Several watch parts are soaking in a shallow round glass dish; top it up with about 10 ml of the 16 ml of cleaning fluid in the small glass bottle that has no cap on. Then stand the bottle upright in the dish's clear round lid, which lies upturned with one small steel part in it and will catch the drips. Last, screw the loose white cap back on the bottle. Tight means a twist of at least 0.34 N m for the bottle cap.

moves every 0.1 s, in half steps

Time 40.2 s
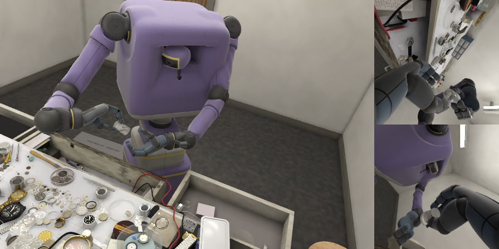C533 R459632440575564514543436563016t516523605i526555607m507555607e405636485 L474645444425436486558425531046t517490606i526429607m507429607e553639526

L484472495521518505500e500458459
L485474494518514504500t500499500i500501500e495462466
L485476497510508501500t500493499i500505499m500503499e491472475
L483478498t500496500i500504500m500504500e490480485
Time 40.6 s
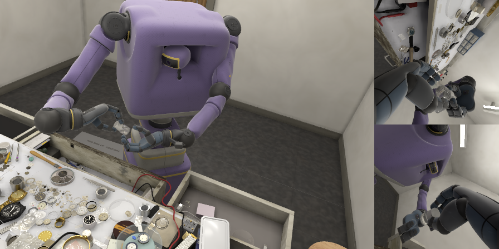C533 R459632440575564514543436563016t516523605i526555607m507555607e405636485 L470640443425436486562423517041t517487605i526431606m507431606e553632519

L484482500t500491499i500507499e490486490
L487482500t500500501i500501500m500500501e491488491
L492488502t501490499i500507499m500504500e493492492
Lt500503500i500499500m500499500
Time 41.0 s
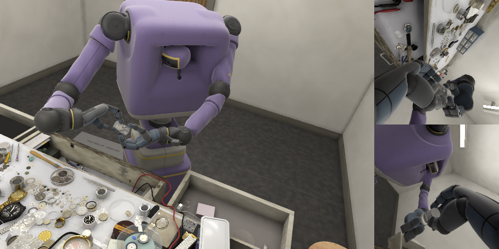C533 R459632440575564514543436563016t517523605i526555607m507555607e405636485 L468638442425436486562423517030t517481605i526435606m507435606e551630517

Li500499500m500499500
L502496504t499502500i500504500m500504500
Lt500501500i500505500m500505500
hold
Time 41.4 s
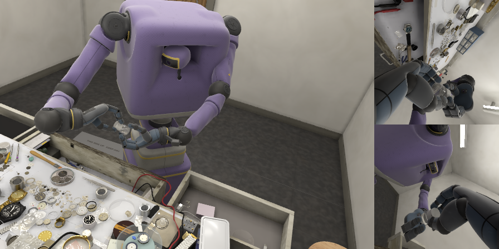C533 R459632440575564514543436563016t516523605i526555607m507555607e405636485 L468638442425436486562423517030t517484605i526438606m507438606e551630517

Lt500501500i500505500m500505500
Lm500499500
Li500505500m500499500
Li500505500
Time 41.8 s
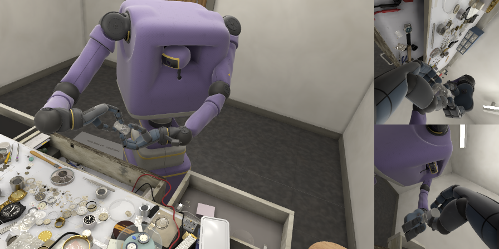C533 R459632440576564514543436563016t516523605i526555607m507555607e405636485 L468638442425436486562423517029t517485605i526440607m507440607e551630517

hold
hold
Li500505500
hold
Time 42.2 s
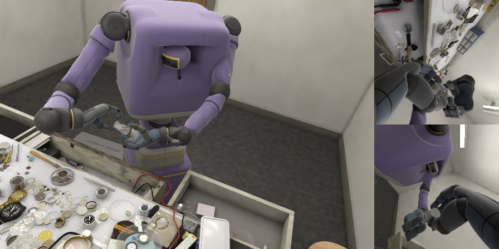C533 R459632440576564514543436563016t516523605i526555607m507555607e405636485 L468638442425436486562423517029t517485605i526441607m507441607e551630517

hold
Lt500495500i500503499m500502499
Lt501485498i500510497m500506499
Lt502475493i500517493m500509497
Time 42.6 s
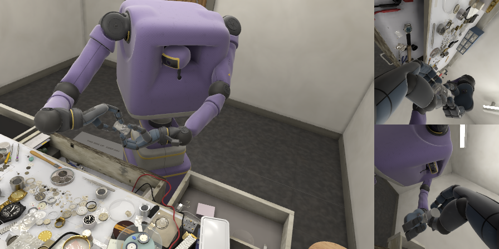C533 R459632440576564514543436563016t517523605i526555607m507555607e405636485 L468638442425436486562423517023t517481605i526442606m507442606e551630517

Lt502474491i500518492m500510496
Lt501481494i500514494m500507497
Rt504524492i500483492 Lt501482495
hold
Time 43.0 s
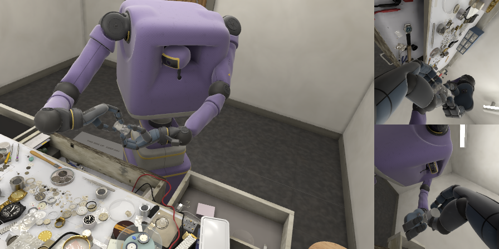C533 R459632440576564514543436563016t517523605i526555607m507555607e405636485 L467638442425436486562423517021t517480605i526443606m507443606e551630517

hold
R501498502508506502500t504527489i500481490m500491497e489496504 L502496504496496500500
R501498502521518505500t504530487i500479489m500490496e473492513 L502496504490492499500
R500496504542536509500 L501496502487490498500
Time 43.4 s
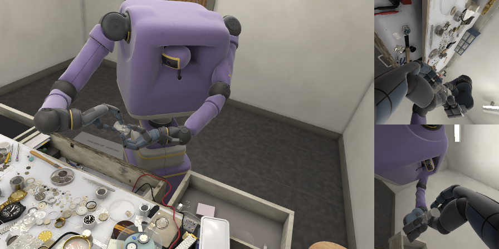C533 R459632440575564514551430550016t517523605i526555607m507555607e402635487 L468638442425436486561424523021t518480605i526443606m507443606e552631518

R500496504562554514500 L501496502485488497500e506504503
R501498502571560514500e466520567 L502496504487488498500
R501498502574562514500 L504496503487490498500
R501498502574562514500 L502496504487490498500
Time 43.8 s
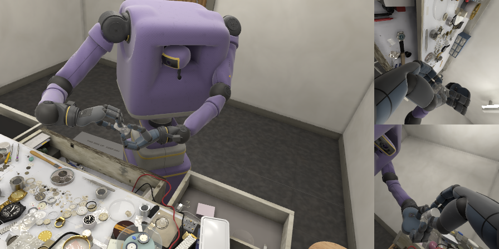C533 R460632440575564515566427482016t517523605i526555607m507555607e393638501 L468638442425436486557426536021t518480605i526443606m507443606e553632520

R498498501572562515500 L499496503487490498500e502506504
R498498501567558514500 L501498502487490498500t499481495m500507498
R498498501560552513500 L502498504489490497500
R498498501552546512500 L502496504492492498500
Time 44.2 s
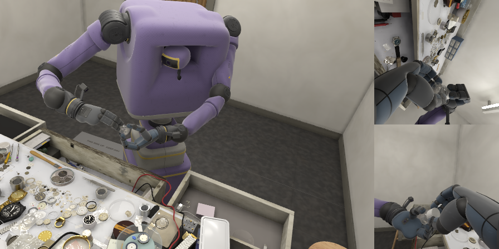C533 R459632440575564515552456427016t517523605i526555607m507555607e381631512 L467638442425436486552428546021t518480605i526443606m507443606e553635521

R498498501544540510500 L502496504493494499500
R498498501541536507500 L502496504493494499500t500478493i500516493m500508497
R498498501539536508500 L502498504493494499500t500474491i500519492m500510497
R501496502539534508500e483462489 L502498504493496499500t501473490i500520491m500511496
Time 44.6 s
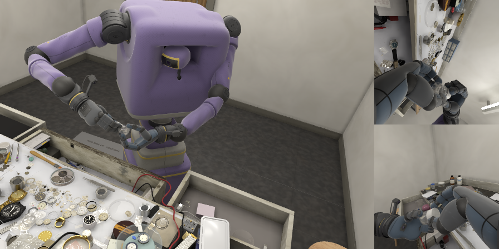C533 R459632440575564514531485406016t517523605i526555607m507555607e371617512 L468638442425436486549430552021t518479605i526443606m507443606e553636523

R501496502542534509500e506508494 L502496504493496499500
R498498501542536509500e521534493 L502496504492494498500t500474490i500519491m500510496
R499498503544538510500e528540485 L502498504492494498500t499481494i500515494m500508497
R501498502551544511500e522520465 L502498504490492499500t499478493i500517493m500509497e496504505
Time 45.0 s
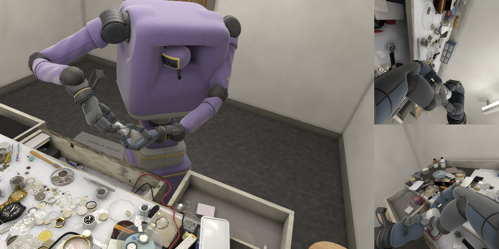C533 R459632440575564514503519402016t517523605i526555607m507555607e374622510 L468638442424436486546433558021t518479605i526443606m507443606e552637524

R501496502560550513500 L502496504488492500500t500475491i500519492m500510497
R499496503564554513500 L500496504488492500500
R499496503565556515500t504527490i500480490m500490497 L498496505488490500500t499478493i500517493m500509497
R499498503547540511500t502513497i500491497m500496499 L500496504492494498500t499477492i500518492e495504503
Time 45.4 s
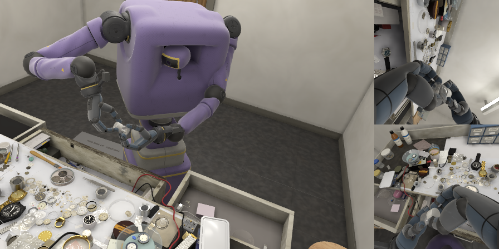C533 R459632440575564514464558427016t517523605i526555607m507555607e377616496 L468638442425436486541438567021t518479605i526443606m507443606e549639526

R499498503521518505500t500499500i500501500m500501500 Lt500474490i500520491m500511496
R499498503t500498500i500503500m500503500 L500496504498500501500t500473490
Rt500496500i500505500m500505500 Lt500474490
Rt501494500i500509500m500509500 Lt499481494i500515494m500508497
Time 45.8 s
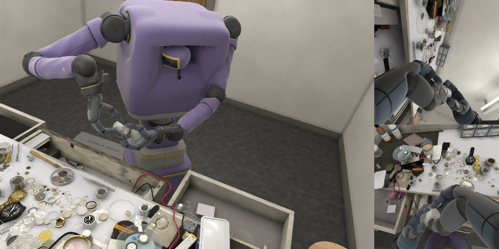C533 R459632439575564514461561431025t516518606i526559607m507559607e378615494 L468638442425436486541438567021t517479605i526443606m507443606e549639526

Ri500506500m500506500 Lt498482494i500514494
Rt501497500
R502496504497498499500t500501500 Lm500507497
R502496504477482495500e505536527 L502498504504502500500
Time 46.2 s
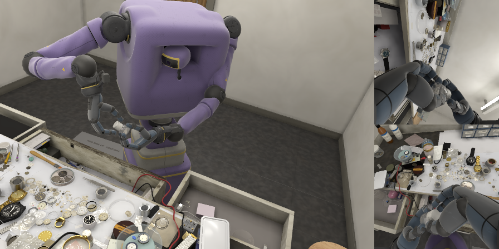C533 R459632439575564514463559428032t517515606i526563607m507563607e378615494 L468638442425436486541438567021t516480605i526443606m507443606e549639526

R502498504450458488500e504554557 L504498503510508501500
R502498504438446486500 L504496503511510503500
R501496502434444488500 L501494502511510503500
R499496503437448489500e490514553 L501496502513510502500
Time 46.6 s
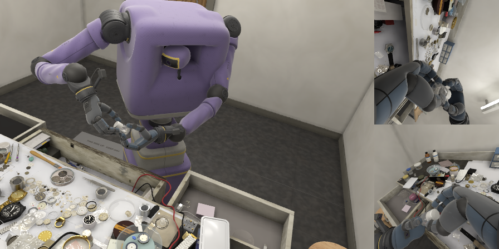C533 R459632439575564515502521402031t517517606i526563607m507563607e377625507 L468638442425435486547433558021t516480605i526443606m507443606e552637524

R499498503444456489500e477482533 L504496503510508501500
R502498504451462490500e471460514 L504498503507506501500
R501496502456464490500 L501498502507506501500
R501496502457464492500 L501496502508506502500t500481495m500507498
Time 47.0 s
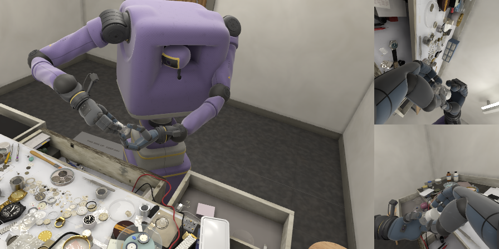C533 R459632439576564514531484406031t517517606i526563607m507563607e373620513 L468638442425436486550430551021t516480605i526443606m507443606e553635522

R502496504457464492500e530548504 L502496504508506502500
R503496505457462492500 L502496504507506501500
R503496505455462493500 L502496504507508501500
R504496503450456491500 L501496502508508502500
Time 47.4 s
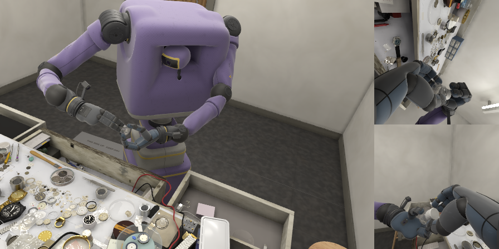C533 R459632439575564514553454429031t517517606i526563607m507563607e380631513 L468638442425436486554428543022t516480605i526443606m507443606e554633520

R502496504441450489500 L501496502511508503500
R503496505433446486500 L502496504513510502500
R503496505429440486500 L502496504513510502500
R503496505424436487500 L504496503513510502500
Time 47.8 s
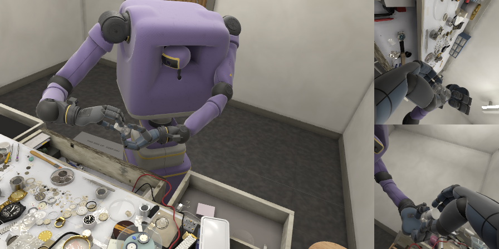C533 R459632440575564514566426488031t517517606i526563607m507563607e393639504 L468638442425436486558425532022t516480605i526443606m507443606e555631518

R502496504422434486500 L502496504514512504500
R500498504423436485500 L502494504514512504500
R500498504423436485500e530466426 L502496504513512502500
R500498504433442486500t500503499i500497499m500498499e506452435 L500496504510510501500
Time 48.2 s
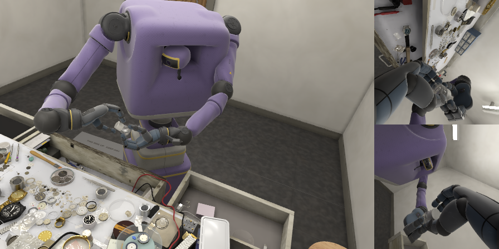C533 R460632440576564514545434560031t517517606i526563607m507563607e402636487 L468638442425436486562424519022t516480605i526443606m507443606e554628516

R500498504457462492500t500510499i500493498m500496499e491458459
R500498504476482497500t500503499i500497499m500498499
Rt501510498i500492498m500496499 L502496504500500500500
Rt500497501i500501501m500501501
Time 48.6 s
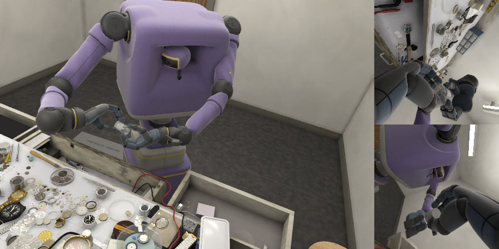C533 R459632440575564514535443574020t517523604i526559606m507559606e401630482 L468638442425436486562423517022t516480605i526443606m507443606e554627515

R502498504500500500500
Rt499496501i500497501 Lt501481495i500513495
R501496502i500495500
Rt500499500
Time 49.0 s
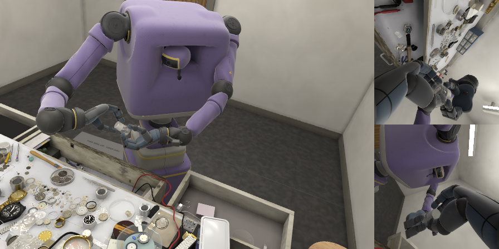C533 R459632440575564514535443575024t517519606i526559607m507559607e401630482 L468638442425436486562423517022t517480605i526443606m507443606e554627515

Ri500494500
hold
hold
Ri500494500
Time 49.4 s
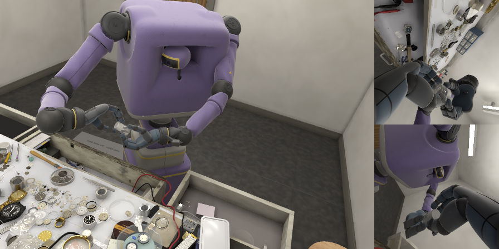C533 R459632440575564514535443574023t517519606i526558607m507558607e401630482 L468638442425436486562423517022t517480605i526443606m507443606e554627515

hold
hold
Rt501509499i500494498m500496499
Rt501516497i500489496m500494498
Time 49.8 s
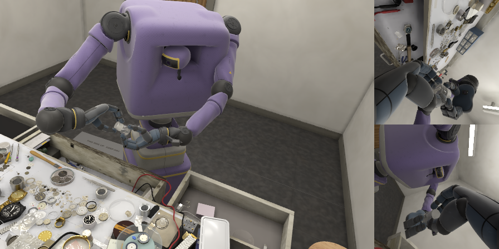C533 R459632440575564514535443574020t517521606i526556607m507556607e401630482 L468638442425436486562423517022t517480605i526443606m507443606e554627515

Rt501516496m500494498
R502498504515514503500t501515496i500489496m500493498e489498508 L500496504496496500500
R502498504547540511500t501517495i500487495m500492497 L500496504486490499500
R500498504572560515500t501520494i500485494m500491497 L500496504479484495500
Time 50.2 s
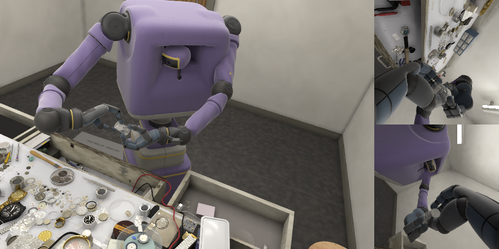C533 R460632440575565514551430551017t518522605i526555607m507555607e397631485 L468638442425436486560424525021t517480605i526443606m507443606e554628516

R499498503579568516500t501523492i500483492m500490496 L500496504477482495500
R501498502579570516500t501526490i500481491m500489496 L500496504477480496500
R500498500581570515500t501529488i500479490m500488495e432478571 L500496504477480496500
R500498500579570516500t501530487i500479489 L501496502477482496500
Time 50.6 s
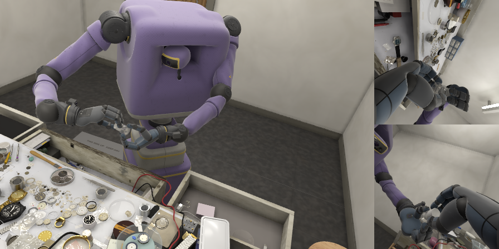C533 R460632440575564514566430473016t518523605i526555606m507555606e384630501 L468638442425436486552429547021t517480605i526443606m507443606e554634520

R498500501577566515500t501529488m500487495 L501498502477484496500t500480494i500515494
R498498501568560513500 L500498504480484497500t500478493i500516493m500509497
R498498501551546511500 L500496504486488499500t500479493m500508497
R497498499536532508500 L502496504490492499500t500476492i500518493m500509497
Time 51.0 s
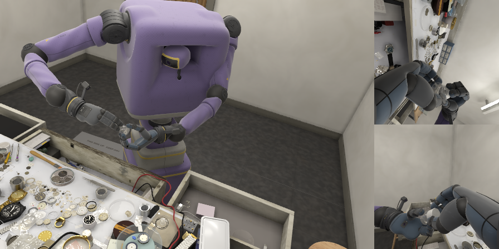C533 R460632440575564514549459423016t518523605i526555606m507555606e370613508 L468638442425436486545434561021t517479605i526443606m507443606e551638524

R497498499529526507500 L502496504492494498500t501473490i500520491m500510496
R497498499529526507500 L500496504492494498500m500511496
R496498500529526507500e488426482 L501496506491494500500e493502504
R496498502526524506500e496446484 L503496505494496501500t498474490
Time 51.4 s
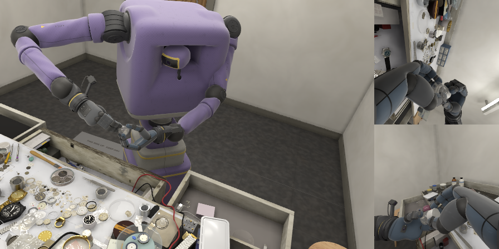C533 R460632440575564515535480408016t516523605i526555606m507555606e366596505 L467638442424436486541437566021t520479605i526443606m507443606e550639526

R498498501523522505500
R497498499523520505500e499480494
R497498499523520505500
R496498500522520506500
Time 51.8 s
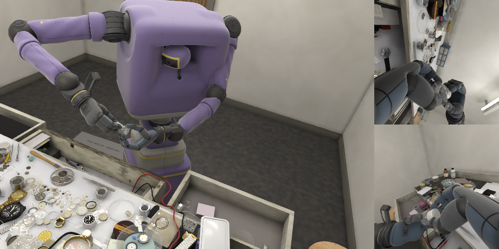C533 R460632440576563515522497402017t514523605i526555606m507555606e366591504 L467638442424436486541437567020t520479605i526443606m507443606e550639526

R496500500523520508500e502510499
R496500500524522507500t507530488m500488495
R497500499533530507500e503512494 Lt496474490
R498498501549542510500e510498476
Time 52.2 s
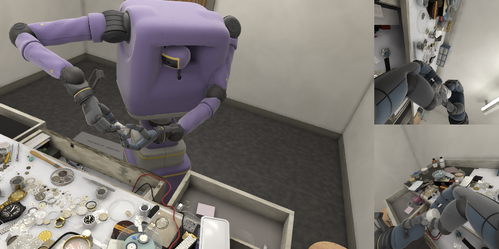C533 R460632440576563515503519402015t511523605i526554606m507554606e366594503 L468638442424436486541437567020t520479605i526443606m507443606e550639526

R498498501560552513500t510530488
R496498502568558515500
R496498502567558514500t513530488
R496496502544538510500 Lt495474490
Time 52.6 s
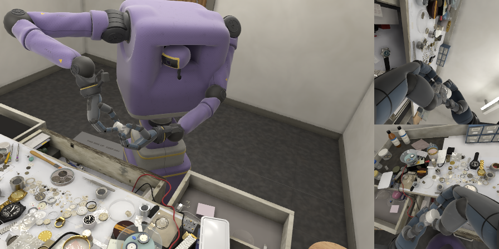C533 R460633439575564514464559428012t506524604i526552605m507552605e371579491 L467638442425436486541438567020t519479605i526443606m507443606e550639526

R499496503516514505500t518530488i500482491m500492497
hold
R499496503t520530487
R499496503503502501500
